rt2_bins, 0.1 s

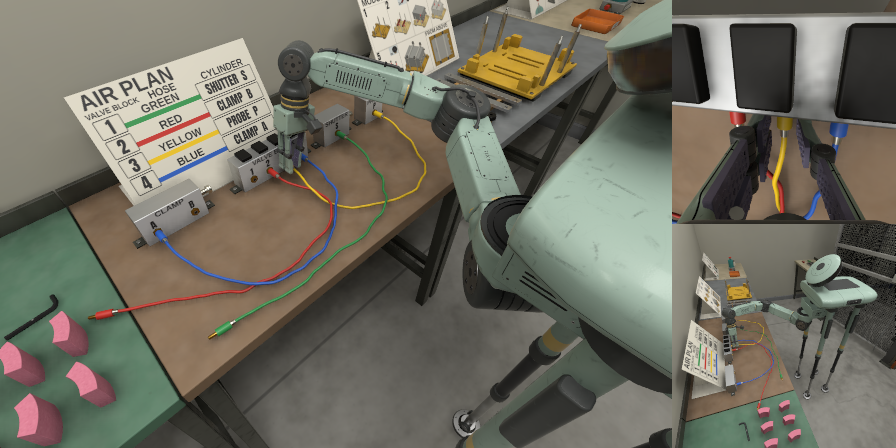R 789 -3 44, 0 20 -98, 3 -98 -20, 24. Base. Camera 168 397 608, 51 -44 -74, -68 -74 -2

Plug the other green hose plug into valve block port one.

0 128 128 130 128 127 128 202 128 128 128
